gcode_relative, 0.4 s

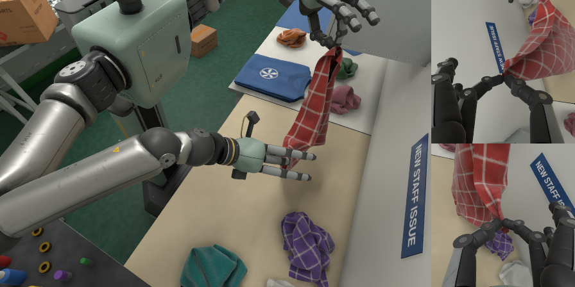R 566 -132 1103, 66 56 -50, 73 -33 60, 0, tips 0 -11 144, 23 78 145, 0 5 144, -23 78 145. L 573 86 1298, 67 -46 -58, -48 34 -81, 0, tips 0 11 144, 23 -77 145, 0 -6 144, -23 -77 145. Base. Camera 590 -463 1592, -32 49 -81, 87 49 -4

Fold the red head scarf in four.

T1 G91 G1 X-14.9 Y0.6 Z30.7 A-11.0 B-3.3 C7.7 S0.0
T2 G91 G1 X-16.8 Y30.5 Z-18.2 A1.7 B2.3 C-1.2 S0.0
